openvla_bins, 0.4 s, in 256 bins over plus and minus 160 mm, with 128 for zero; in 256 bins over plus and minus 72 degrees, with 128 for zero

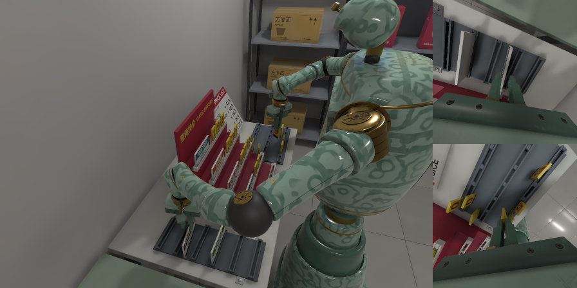R 293 -81 1288, 3 82 58, 87 -31 38, 5. L -97 268 888, 4 82 58, -98 -9 18, 16. Base. Camera 824, -3 -81 -58

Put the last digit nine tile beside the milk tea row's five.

105 142 92 125 72 88 0 128 128 128 128 128 128 37 128 128 128
